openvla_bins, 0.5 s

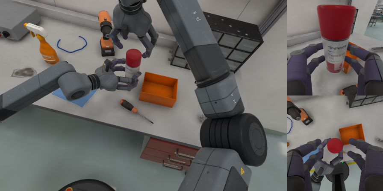R -33 -189 580, 0 26 96, 92 38 -10, 80, tips 22 -50 176, 22 49 176, -22 49 176, -22 -49 176. L -55 -108 709, 72 -29 63, 61 70 -37, 57, tips 22 37 176, 22 -39 175, -22 -40 175, -22 38 175. Camera 707, 14 -55 -82

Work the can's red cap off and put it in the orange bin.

126 137 143 128 128 128 114 128 134 127 128 123 128 128 123 128 128 133 128 128 128 128 128 128 128 71 128 128 128 128 128 128 128 128 128 128 128 128
